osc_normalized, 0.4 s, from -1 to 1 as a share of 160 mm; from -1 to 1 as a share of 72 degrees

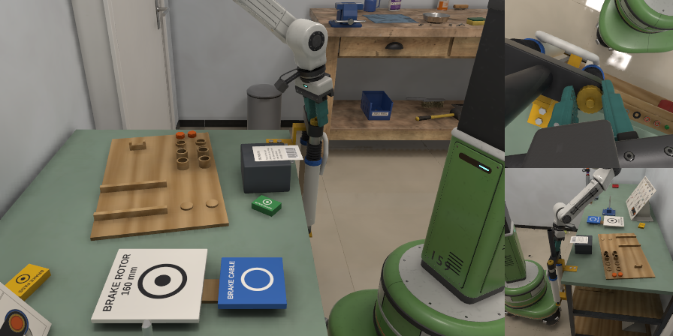R 238 -306 107, -24 -4 -97, -15 99 0, 30. Base. Camera 840 590 558, -36 -79 -49, -91 42 0

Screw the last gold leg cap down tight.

[0.000, 0.000, 0.000, 0.001, 0.001, 0.014, 0.12, 0.000, 0.000, 0.000]
